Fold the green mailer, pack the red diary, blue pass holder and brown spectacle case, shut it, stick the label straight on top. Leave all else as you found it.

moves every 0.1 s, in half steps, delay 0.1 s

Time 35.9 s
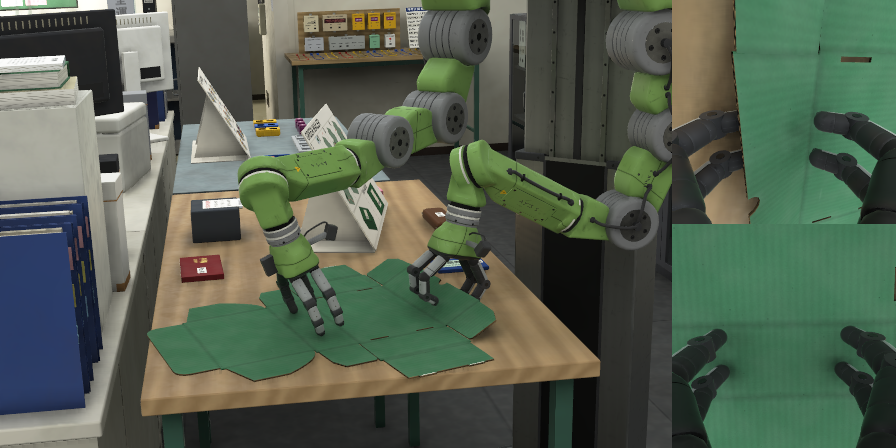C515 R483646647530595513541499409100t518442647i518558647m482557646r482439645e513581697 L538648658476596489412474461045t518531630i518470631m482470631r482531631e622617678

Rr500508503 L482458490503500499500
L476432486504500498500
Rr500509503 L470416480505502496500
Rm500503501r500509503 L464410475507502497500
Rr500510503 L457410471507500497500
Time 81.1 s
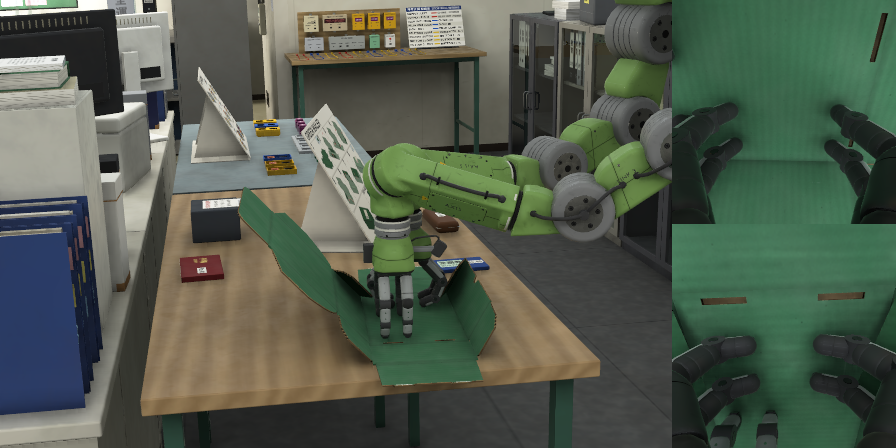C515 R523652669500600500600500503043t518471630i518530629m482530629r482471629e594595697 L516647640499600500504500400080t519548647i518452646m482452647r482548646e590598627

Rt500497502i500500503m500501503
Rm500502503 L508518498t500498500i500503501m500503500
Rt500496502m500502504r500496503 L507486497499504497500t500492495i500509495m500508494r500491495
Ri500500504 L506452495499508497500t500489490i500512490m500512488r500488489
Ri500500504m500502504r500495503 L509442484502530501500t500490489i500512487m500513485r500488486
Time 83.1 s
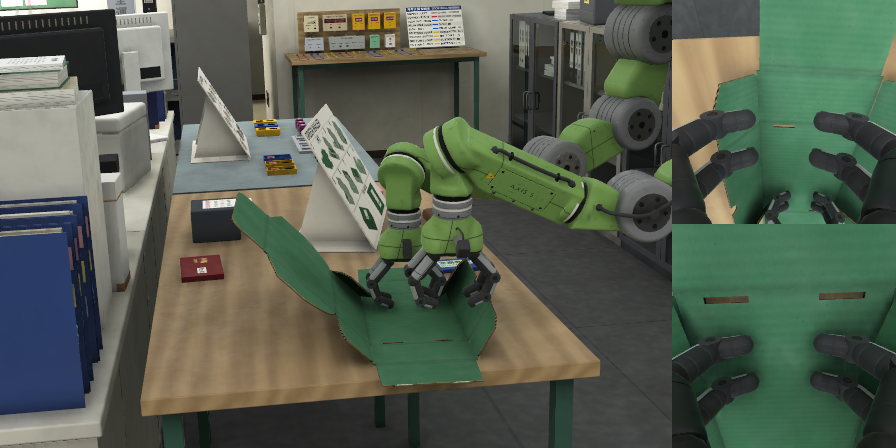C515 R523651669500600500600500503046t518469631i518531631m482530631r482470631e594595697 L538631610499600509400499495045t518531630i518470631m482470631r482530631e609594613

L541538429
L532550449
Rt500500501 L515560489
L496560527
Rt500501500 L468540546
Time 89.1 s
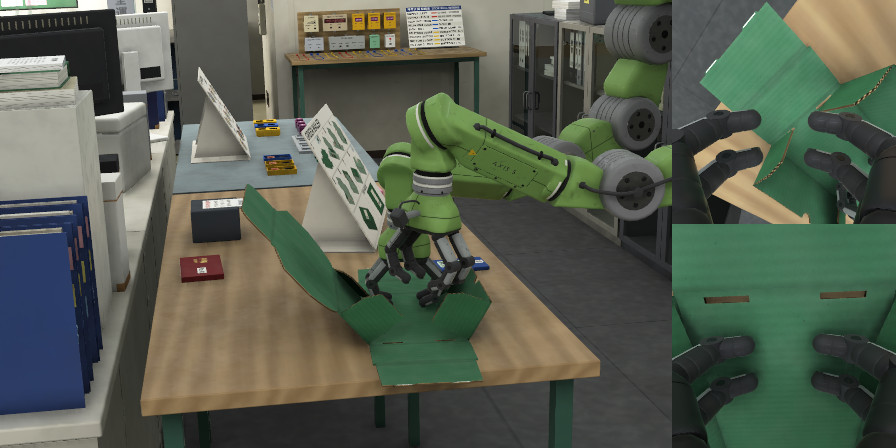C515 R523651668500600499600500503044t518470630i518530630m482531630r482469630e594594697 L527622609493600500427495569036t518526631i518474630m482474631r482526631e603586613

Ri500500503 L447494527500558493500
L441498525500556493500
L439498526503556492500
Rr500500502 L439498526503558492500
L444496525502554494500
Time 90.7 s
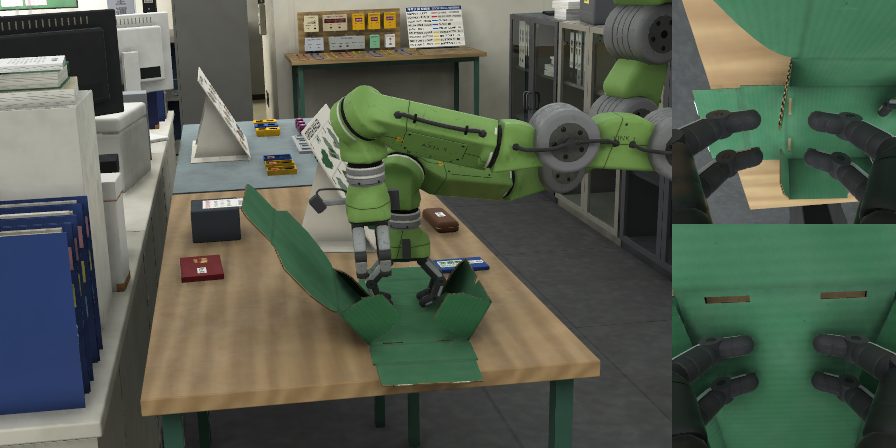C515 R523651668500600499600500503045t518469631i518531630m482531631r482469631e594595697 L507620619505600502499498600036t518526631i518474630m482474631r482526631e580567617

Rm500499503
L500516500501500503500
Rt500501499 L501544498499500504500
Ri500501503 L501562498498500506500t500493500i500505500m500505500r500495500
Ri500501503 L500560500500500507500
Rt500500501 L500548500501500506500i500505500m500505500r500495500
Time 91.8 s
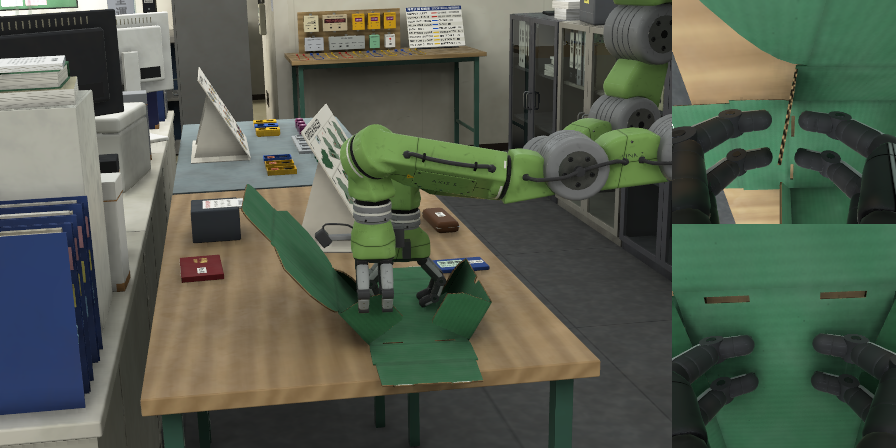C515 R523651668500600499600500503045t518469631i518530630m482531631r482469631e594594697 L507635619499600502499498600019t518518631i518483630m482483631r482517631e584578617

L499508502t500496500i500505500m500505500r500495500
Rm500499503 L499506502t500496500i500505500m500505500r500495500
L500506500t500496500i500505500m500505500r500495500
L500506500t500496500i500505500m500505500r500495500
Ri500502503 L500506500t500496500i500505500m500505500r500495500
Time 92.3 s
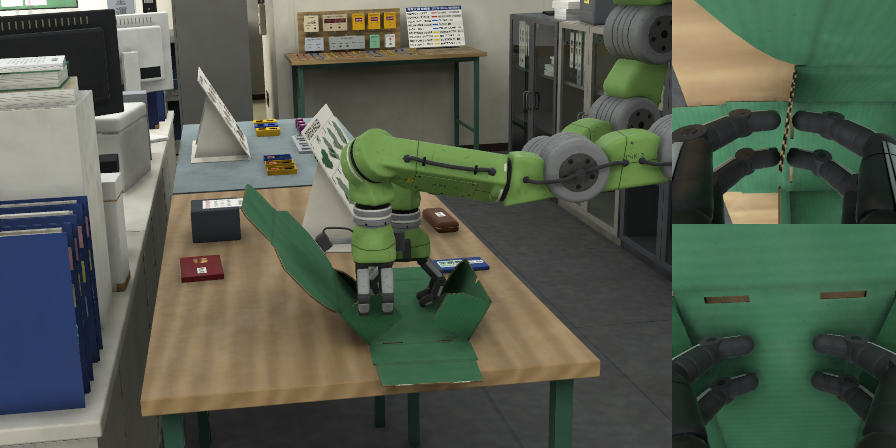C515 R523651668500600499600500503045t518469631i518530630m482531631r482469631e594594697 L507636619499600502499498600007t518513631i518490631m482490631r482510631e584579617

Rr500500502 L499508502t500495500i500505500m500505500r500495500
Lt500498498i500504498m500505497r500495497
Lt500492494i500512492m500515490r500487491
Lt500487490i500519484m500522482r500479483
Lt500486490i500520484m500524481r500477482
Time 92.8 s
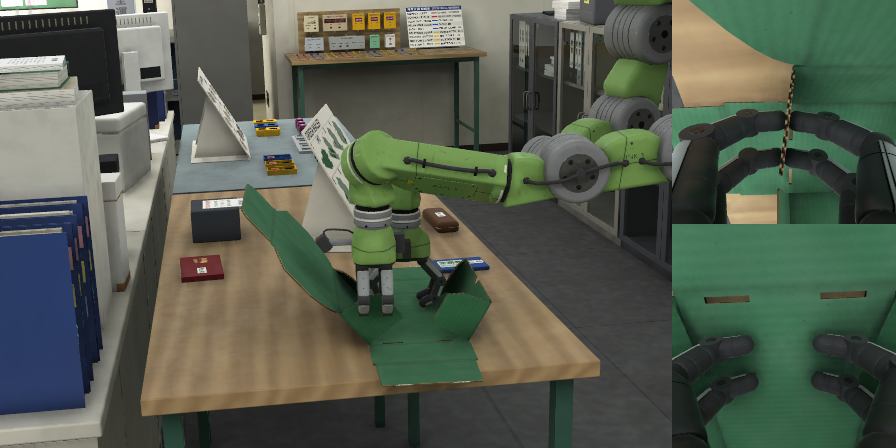C515 R523651668500600499600500503045t518469631i518530630m482531631r482469631e594594697 L507637620499600502499498600000t518510630i518495630m482492631r482507630e584579617

R506504502m500498502 Lt500487490
R504464501
R502422501502498501500 L505506496499498509500m500523482
R499396502i500500499r500500499 L514508500499498523500r500477483
R503404502502492501500t500505500i500497498m500499499r500502499 L525510503497500532500
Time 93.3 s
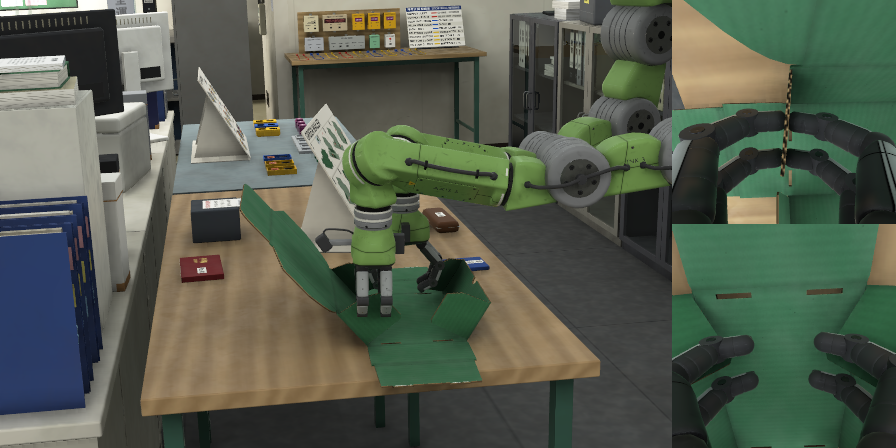C515 R522641668500600500600500504047t518469631i518532633m482529633r482469633e594592697 L507637619495600502499498600000t518509629i518494629m482493630r482508630e586581617

R503422507503480502500m500499498r500502498 L525512503498500535500
R504448512505464503500i500497498r500503499 L523512501499500533500
R505474518507448505500i500497499m500498499r500504499 L520514502499500533500
R507490522507438507500t500502499i500494498m500494498r500505498 L520516502498500535500
R507494522507436507500t500507496i500486494m500485494r500514494 L520516502498500535500
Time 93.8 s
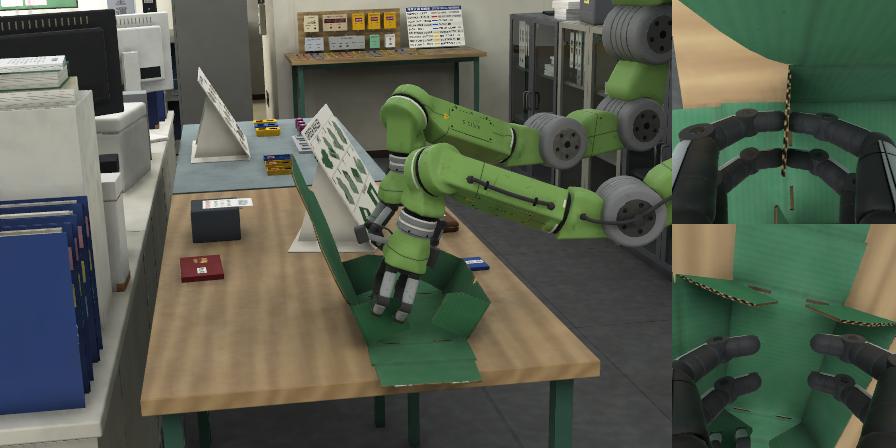C515 R523626671496600503594503535038t518474631i518528631m482528631r482473631e595583697 L511639620464593501500499600000t518508629i518494629m482493630r482508630e607597617

R507492522509436508500t500500499i500497499m500497499r500503499 L519518501501500534500t501488492r500477482
R507492522509436508500t500498501i500502502m500503502r500498502 L519518501501500534500
R507494522507436507500 L516516501499500526500
R507494522507436507500i500504502m500505502 L510510500498500513500
R506494523509438508500
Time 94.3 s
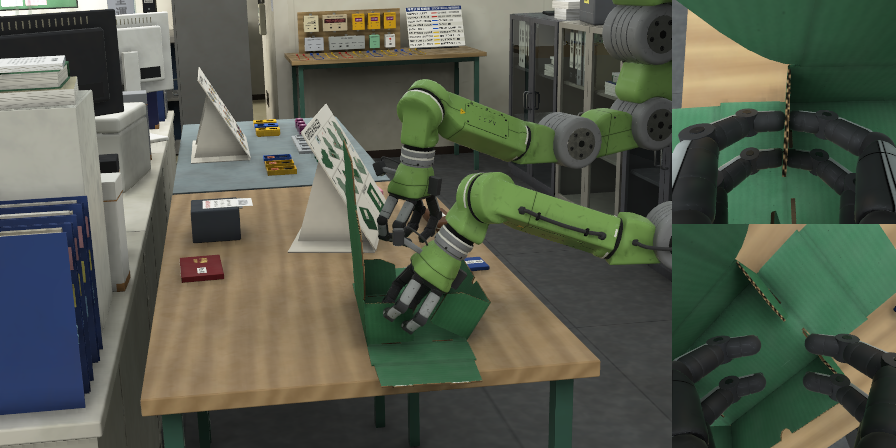C515 R524624677485599504557505582034t518475631i518525631m482525631r482475630e602584700 L515641620439579500500500600000t519509629i518494629m482494630r482508630e627608617

R507494522509438508500r500499500
R507492522507436507500
R509492523507436507500
R508494517507450507500
hold
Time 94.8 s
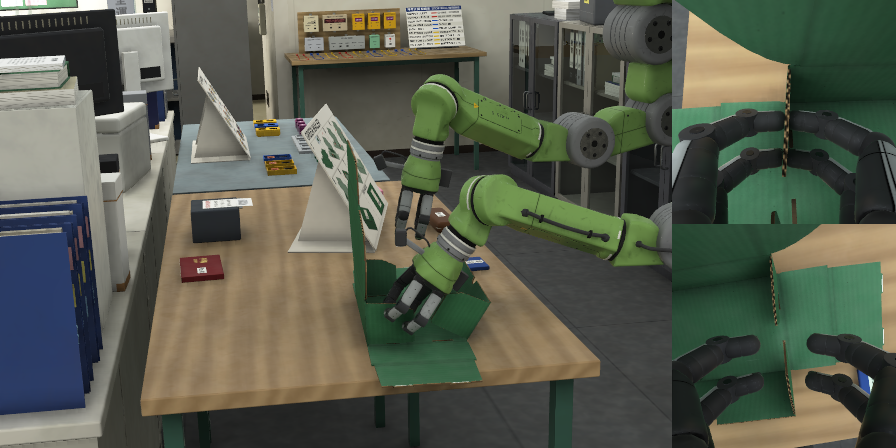C515 R525622682477597500506502600036t518474631i518526631m482526631r482474631e610585705 L515641620438579500500500600000t519509629i518494629m482494630r482508630e629609617

hold
R500500500500500500500
hold
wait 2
L502504501501498498500
R504498501
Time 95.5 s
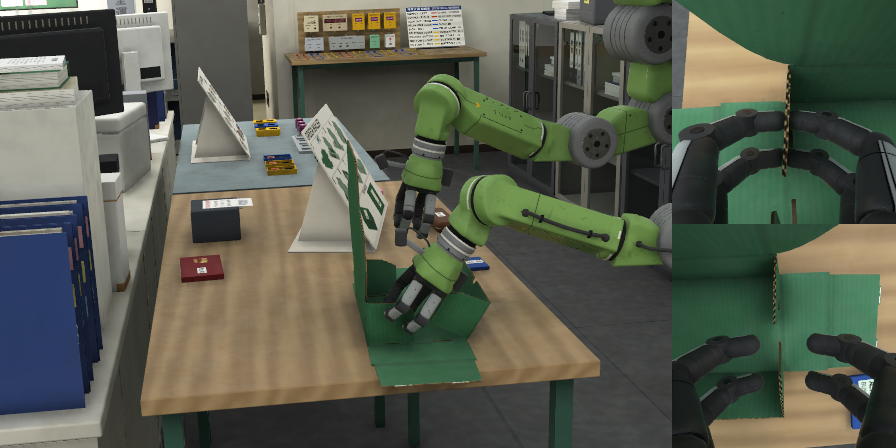C515 R525622684475597499496500600036t518474631i518526631m482526631r482474631e611585706 L515641620438579500500500600000t519509629i518494629m482494630r482508630e629609617

Lt499489492m500522481r500476481
R504498501 L501504498
hold
hold
R498518499499500497500 Le497510501
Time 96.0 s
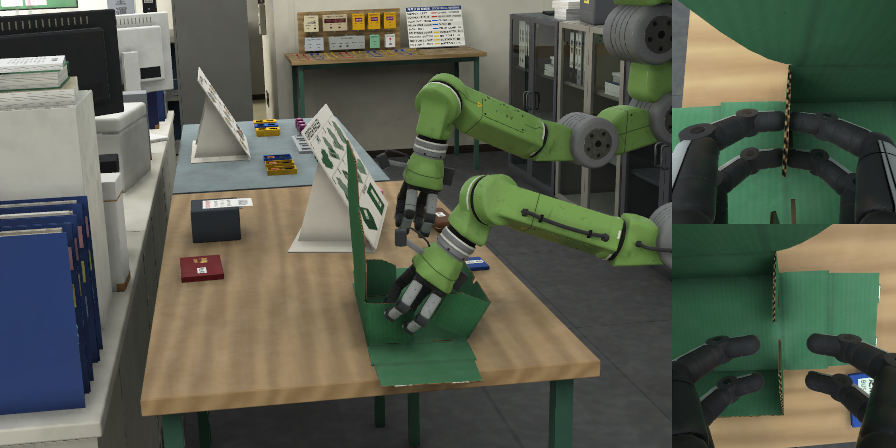C515 R526622684475597499496500600036t518474631i518526631m482526631r482474631e611585706 L515641620438579500499500600000t518509629i518494629m482494630r482508630e628608617

R494538498
R493546500
R493542500500498500500
R494544498499498497500
R493544500
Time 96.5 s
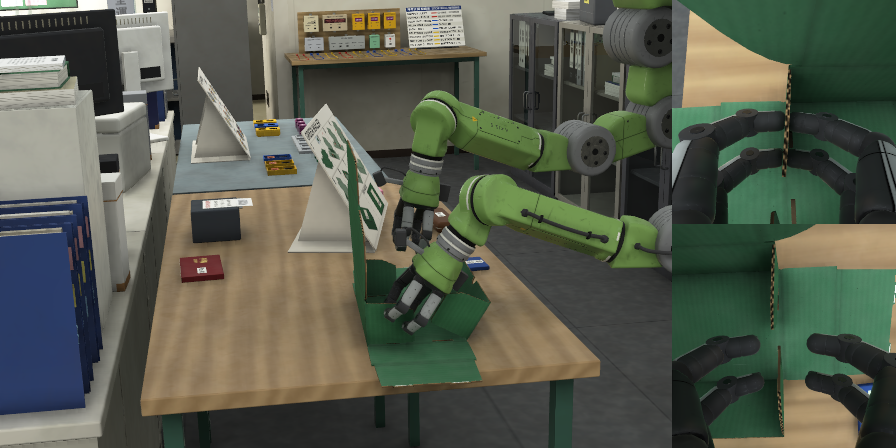C515 R525631683477597499495500600036t518474631i518526631m482526631r482474631e610589706 L515641620438579500499500600000t518509629i518494629m482494630r482508630e628610617

R493544500
R496540499500500500500
R498524499
R500508500
Lt500489493i500520485r500476480
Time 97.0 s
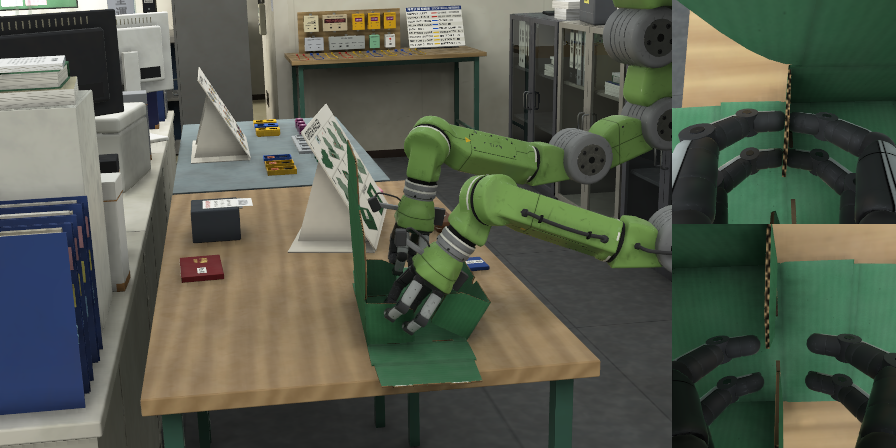C515 R523642683479598499495500600036t518474631i518526631m482526631r482474631e609593706 L515641620438579500499500600000t518509629i518494629m482494630r482508630e628610617

Rt500503500i500497500m500497500r500503500
Rt500506500i500495500m500495500r500505500
Rt500505500i500495500m500495500r500505500
Ri500495500m500495500r500505500
Rt500502500i500495500m500495500r500505500
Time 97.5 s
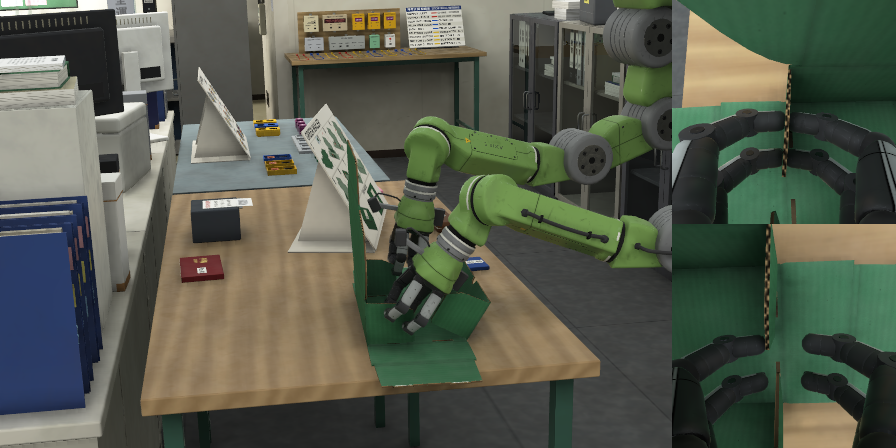C515 R523641683479598499495500600026t518479631i518522631m482522631r482479631e609593706 L515641620438579500499500600000t518509629i518494629m482494630r482508630e628610617

Ri500495500m500495500r500505500
Rt500502500i500495500m500495500r500505500
Rt500503500i500495500m500495500r500505500
Rt500504500i500495500m500495500r500505500
Rt500504500i500495500m500495500r500505500
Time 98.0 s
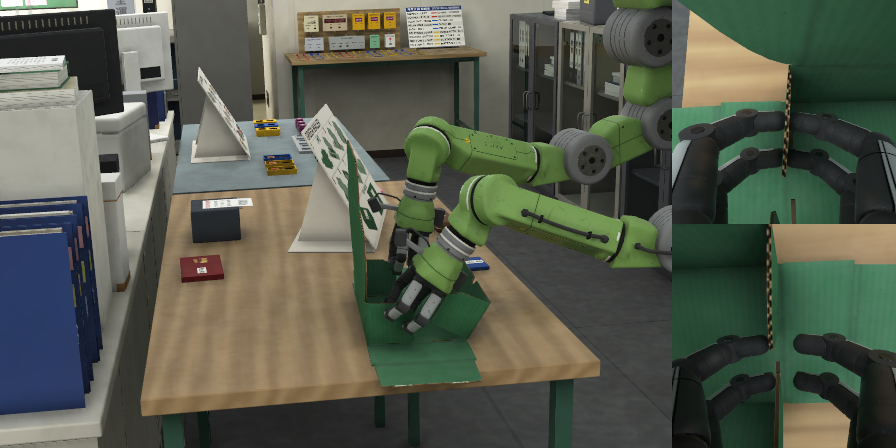C515 R523641683479598499495500600016t518482631i518515631m482515631r482485631e609593706 L515641620438579500499500600000t518509629i518494629m482494630r482508630e628610617

Rt500504500i500495500m500495500r500505500
Rt500504500i500495500m500495500r500505500
Rt500504500i500495500m500495500r500505500 Lt501490494i500520486m500523480
Rt500505500i500495500m500495500r500505500
Rt500505500i500496500m500499500r500501500
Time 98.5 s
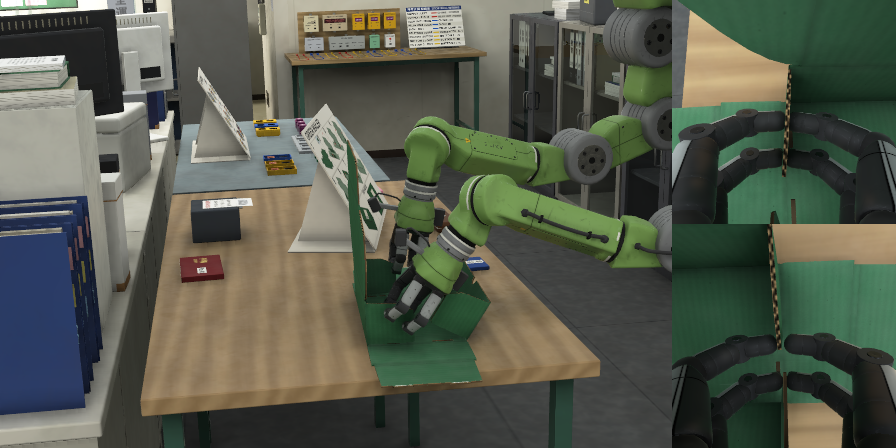C515 R523641683479598499495500600004t518488631i518508631m482509631r482491631e609593706 L515641620438579500499500600000t518509629i518494629m482494630r482508630e628610617

Rt500505499m500500499r500500499
Rt500505496i500491494m500490493r500510493
Rt500510491i500482486m500480486r500519486
Rt500514488i500476479m500475481r500525481
Ri500477481m500476482
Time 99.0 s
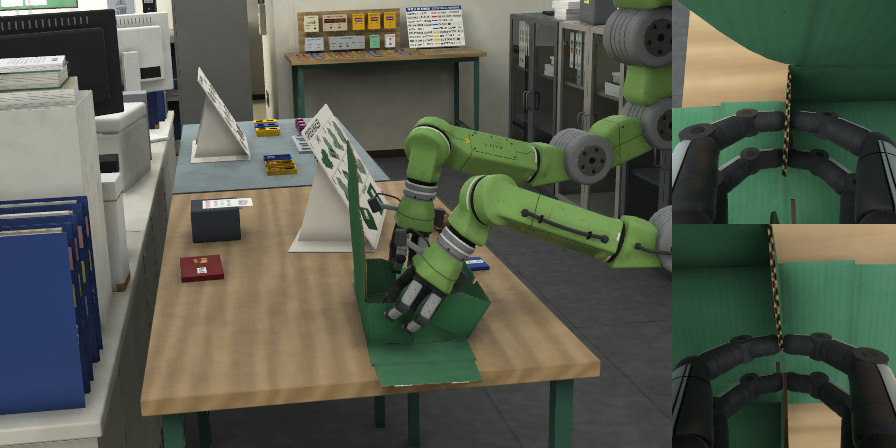C515 R523642683479598499495500600000t518491630i518506630m482507630r482492630e609593706 L515641620438579500499500600000t519509630i518494629m482494630r482508630e628610617

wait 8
Li500519486r500475479
hold
R500500500
R495508497499500504500
R490518490499500509500
R488528489500500510500
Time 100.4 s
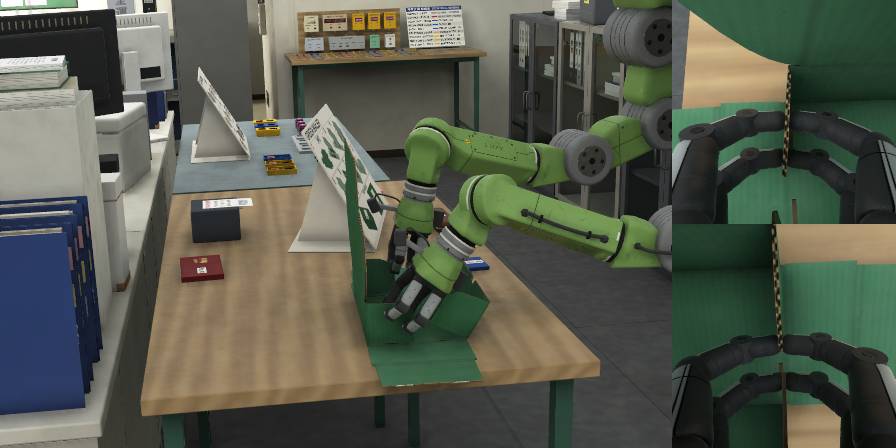C515 R522642682477597499495500600000t518492630i518506630m482507630r482493630e609593706 L515641620438579499499500600000t519509630i518494629m482494630r482508630e628610617

R490536490500500510500 L502504501
R491544492500500507500
R495548494499500504500 Lt499490495m500523479r500475478
R498552496t500513492i500477484
R501554498 Lt500493497i500516491m500518485r500480484
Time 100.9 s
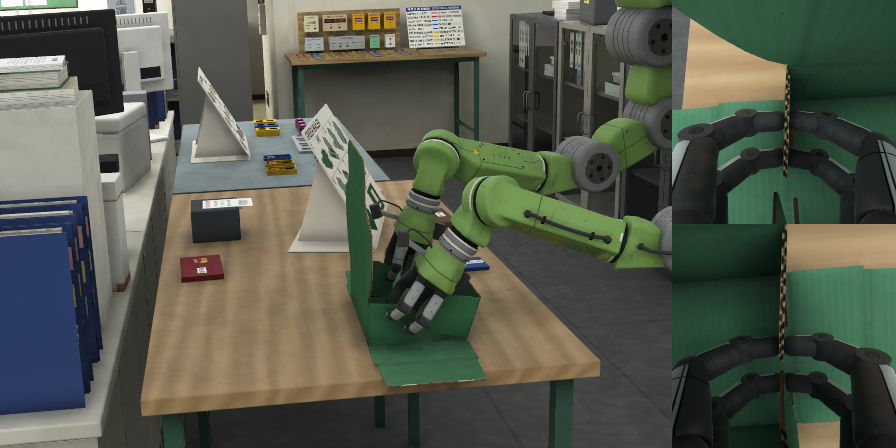C515 R519646680467594499496500600000t518492628i518507628m482506629r482494630e611597705 L516642620438578499499500600000t519508629i518494629m482494630r482508631e628610617

R502556501 L494500501t500497499i500506498m500507496r500492496
R504556501 Lt501500500i500500501m500499500r500501500
R507552500i500477487r500523483 L493500500t500501500i500499500
Lt500502500i500498500m500498500r500502500
Lt500503500i500498500m500498500r500502500
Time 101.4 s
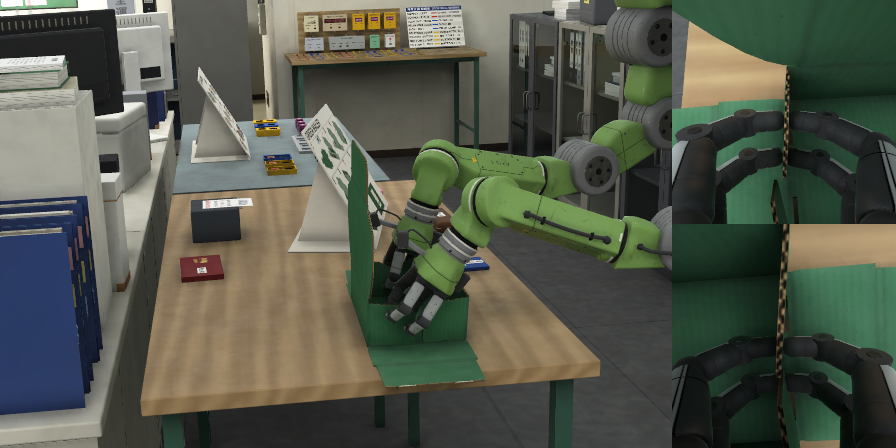C515 R518649680466594498496500600000t518491627i518507626m482506629r482494629e611598705 L515642620438579500499500600001t519509630i518493630m482492631r482509631e628610617

R509540501502498494500 L494500498500498500500t500506500i500493500m500493500r500507500
R509538501501498503500 L494500498t500510501i500488500m500488499r500510499
R510534500500498514500 L499494497499498497500t500501501i500496501m500496500r500502500
R510530500501498520500 L521466495500498490500t500504501i500494501m500495500r500504500
R510526500500498522500 L540436491501496484500t500508501i500492501m500492500r500508500
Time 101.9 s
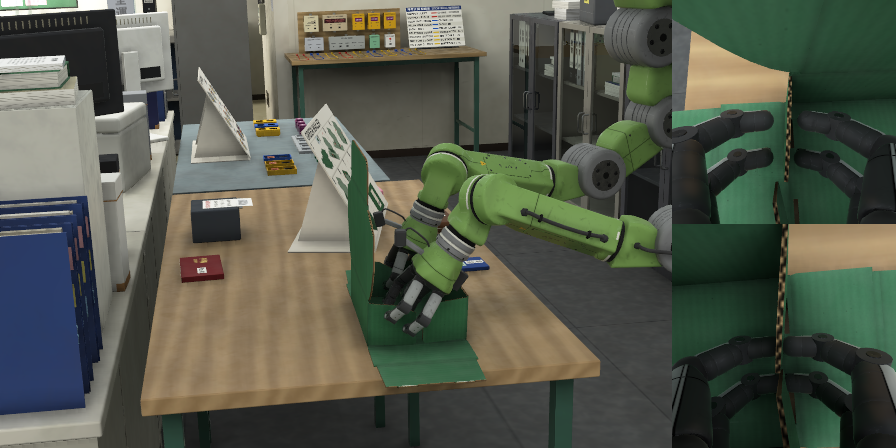C515 R517649680457590497495501600000t518491628i518507627m482506629r482494629e615600706 L515641619440580499498500600016t519516631i518484630m482484631r482516631e627610617

R512524501501498523500 L546428486502496480500t500514500i500486500m500487500r500514500
R510522500501500523500i500477484m500478485r500523485 L538440480504498476500
R510522500500500514500t500514490i500477482r500523485 L523462470509500472500m500493500r500507500
R509522501 L510482461512502469500i500497500
L502496455514502469500
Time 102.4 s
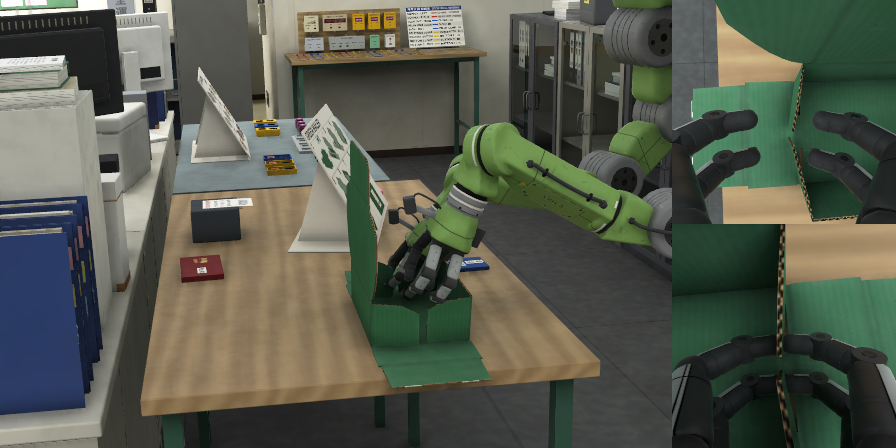C515 R518649680444583497495500600000t519492630i518506631m482506628r482494628e624605709 L525626614456590502496495600043t519530631i518471630m482471631r482529631e623602616

L498502453516504470500
L498504453516504470500
L498504453516504470500
L498504453516504470500
L497510452516504472500
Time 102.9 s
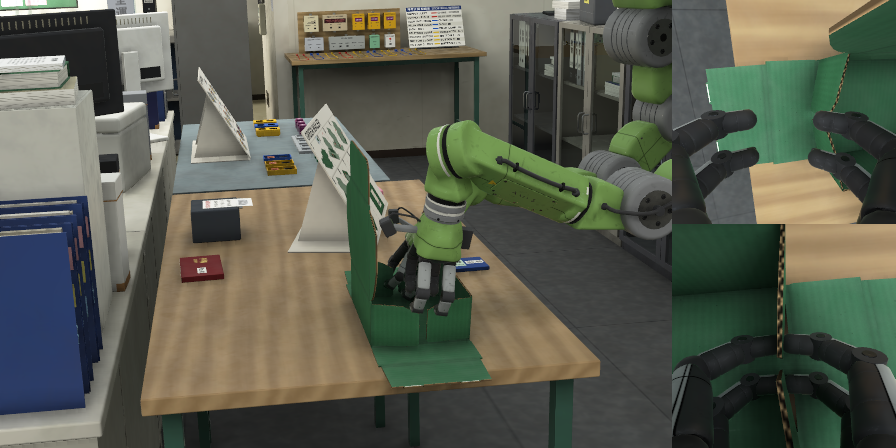C515 R518649680444583497495500600000t519492630i518506631m482506628r482494628e624605709 L525628601484597518496481598043t519530631i518471630m482471631r482529631e608592608

L498526450516502480500
L502542448515502486500
L504560445515502493500
L503568446516500499500
L503548468
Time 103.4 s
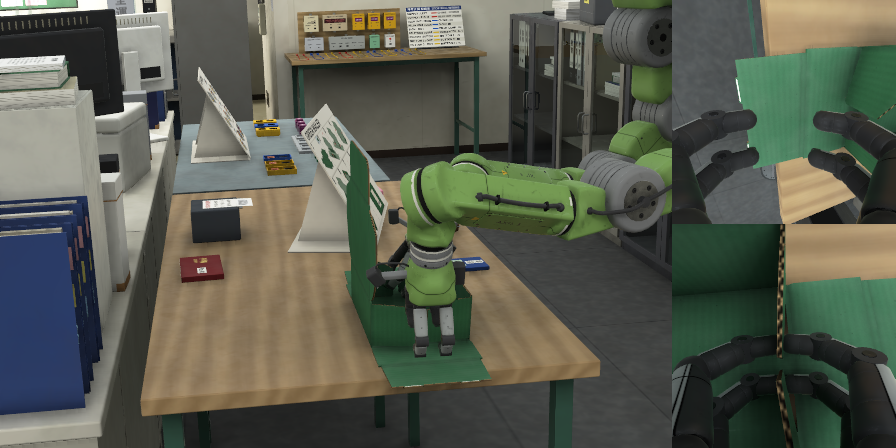C515 R518649680444583497495500600000t519492630i518506631m482506628r482494628e625605709 L526636589499595532495468595043t519530631i518471630m482471631r482529631e598586597

L502516489
hold
L501498503
hold
L499500502502500501500
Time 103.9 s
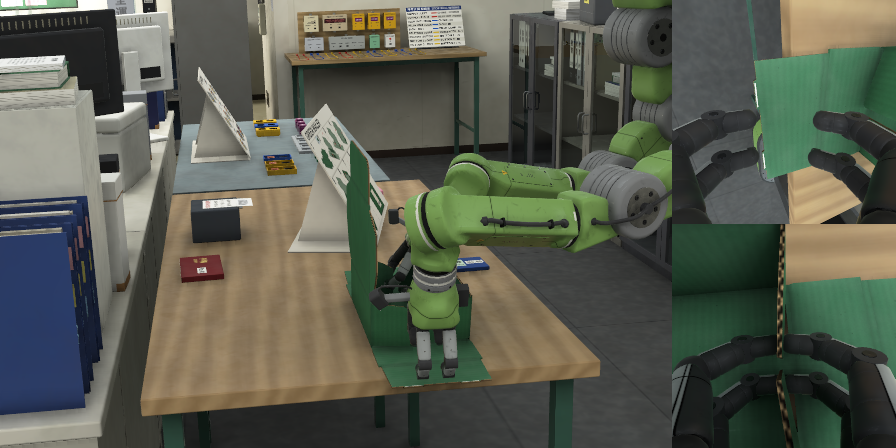C515 R518649680444583497495500600000t519492630i518506631m482506628r482494628e624605709 L526642585498594535495465593043t519530631i518471630m482471631r482529631e597587594

L507512500503496499500
L520536499504490501500
L523550501504490501500
L517550504504494501500
L505536511
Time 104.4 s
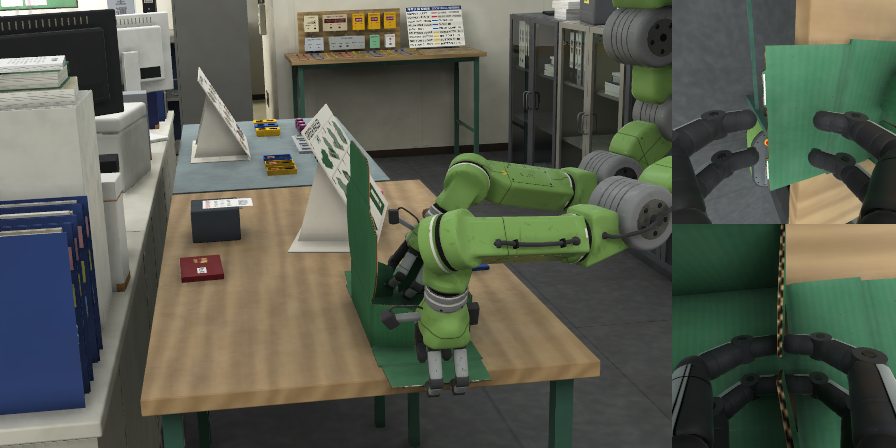C515 R518649680444583497495500600000t519492630i518506631m482506628r482494628e624605709 L529649585496592538490462592043t519530631i518471630m482471631r482529631e601592594

L500520522
L498502528
L499490526
L500478517497500501500
L500468507
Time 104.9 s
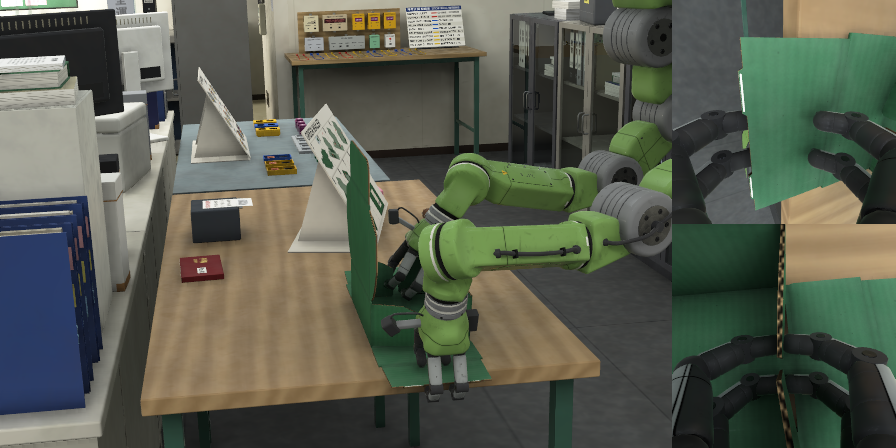C515 R518649680444583497495500600000t519492630i518506631m482506628r482494628e624605709 L529653590496592539490461592043t519530631i518471630m482471631r482529631e602595597

L501466503498500499500
L499466504498500499500
L498470506494500498500t500493500i500505500m500505500r500495500
L500476507488500499500m500501500
L499480509486500500500i500499500r500495500
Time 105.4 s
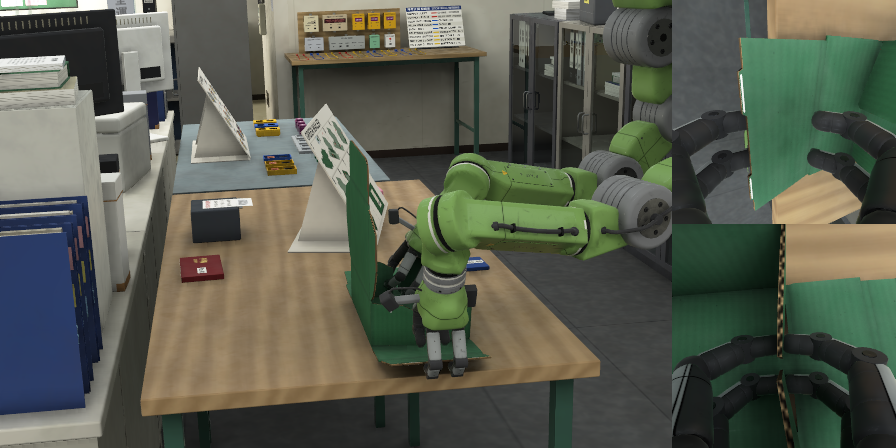C515 R518649680444583497495500600000t519492630i518506631m482506628r482494628e625605709 L529644591496594535489465593039t519527631i518472631m482472631r482528631e603592598

L499484512485500497500i500498500r500495500
L500484514487500498500t500499500m500499500r500495500
L499484519491500503500t500499500r500495500
L497486525492500504500t500498500r500495500
L497488525492498504500t500498500r500495500
